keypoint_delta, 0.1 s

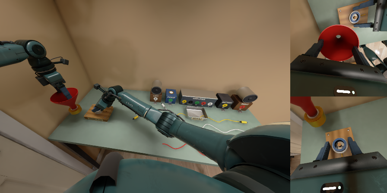R -304 456 410, -74 67 11, 15 0 99, 56. L -408 316 372, 2 100 -1, 83 -2 -56, 90. Base. Head -16 42. Camera 531, 0 67 74, 100 0 0

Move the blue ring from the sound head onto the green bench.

R500503500 L500500500505499497495500503 B500500500 E501500
